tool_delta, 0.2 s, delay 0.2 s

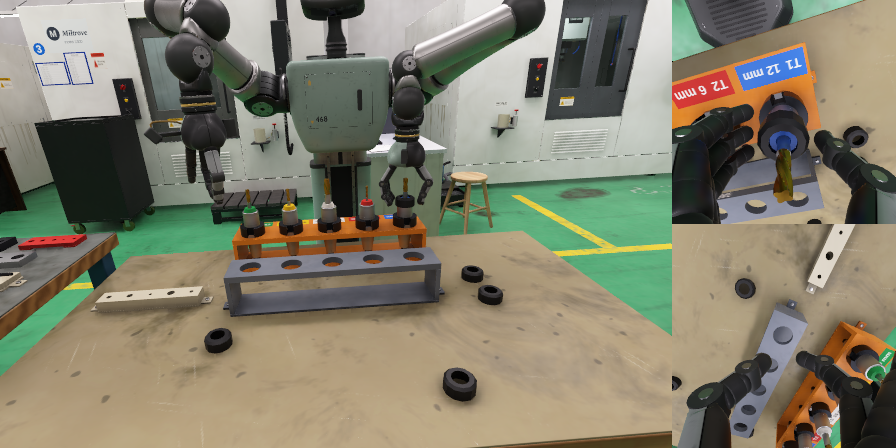R -241 182 664, 1 100 0, -51 1 86, 23, tips 0 -21 145, 23 103 129, 0 20 147, -23 103 129. L 166 282 890, 0 100 0, 96 0 -29, 60, tips 0 39 145, 23 -37 146, 0 -38 147, -23 -37 147. Base. Camera 450, -2 36 93, 100 5 0

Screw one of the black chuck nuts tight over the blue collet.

R500500500500500500500t500500500i500500500m500500500r500500500 L500500500500500392501t500500500i500500500m500500500r500500500 B500500500
